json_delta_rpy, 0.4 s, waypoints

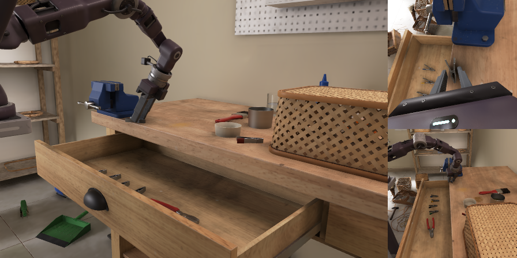R 594 139 900, -17 47 -86, 94 34 0, 31. Camera -33 -751 1118, 69 69 -23, 71 -71 2

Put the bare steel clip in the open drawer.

{"arm": {"position": {"x": 0.0, "y": -0.4, "z": -0.1}, "rotation": {"roll": 0.0, "pitch": -0.1, "yaw": 0.0}, "grip": 0.00}}
